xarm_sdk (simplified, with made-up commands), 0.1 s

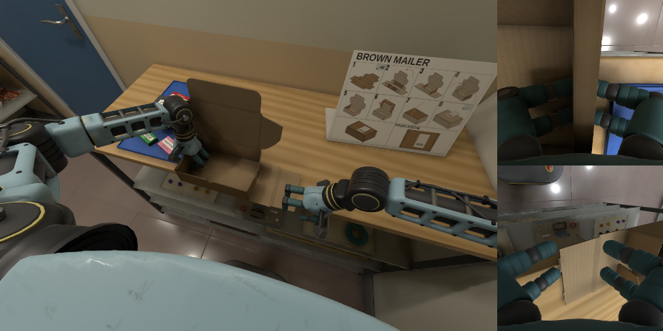R 335 -47 902, 0 50 -87, 0 87 50, 47, tips 19 -32 115, 19 32 115, -19 32 116, -19 -32 116. L 409 318 856, -18 0 -98, 0 100 0, 5, tips 19 12 107, 19 -9 107, -19 -9 106, -19 11 107. Base. Head 17 57. Camera 114 18 1426, 52 16 -84, 29 -96 0
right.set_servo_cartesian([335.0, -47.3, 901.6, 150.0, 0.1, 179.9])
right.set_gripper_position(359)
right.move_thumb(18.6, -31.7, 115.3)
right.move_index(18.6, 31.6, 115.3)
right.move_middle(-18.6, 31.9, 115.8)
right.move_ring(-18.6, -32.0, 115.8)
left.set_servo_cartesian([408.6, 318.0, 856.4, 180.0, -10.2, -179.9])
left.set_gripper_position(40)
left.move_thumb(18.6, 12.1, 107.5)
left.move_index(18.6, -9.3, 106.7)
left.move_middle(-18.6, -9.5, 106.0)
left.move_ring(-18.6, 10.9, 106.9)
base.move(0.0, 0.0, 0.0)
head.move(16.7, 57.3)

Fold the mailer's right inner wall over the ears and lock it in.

right.set_servo_cartesian([336.9, -46.4, 901.2, 150.1, 0.0, 180.0])
right.set_gripper_position(360)
right.move_thumb(18.6, -32.2, 115.4)
right.move_index(18.6, 32.1, 115.3)
right.move_middle(-18.6, 32.0, 115.1)
right.move_ring(-18.6, -31.8, 115.0)
left.set_servo_cartesian([406.1, 318.2, 846.7, 180.1, -15.6, -180.0])
left.set_gripper_position(0)
left.move_thumb(18.6, 9.8, 105.9)
left.move_index(18.6, -4.7, 103.0)
left.move_middle(-18.6, -4.5, 103.0)
left.move_ring(-18.6, 4.2, 102.7)
head.move(16.6, 57.3)
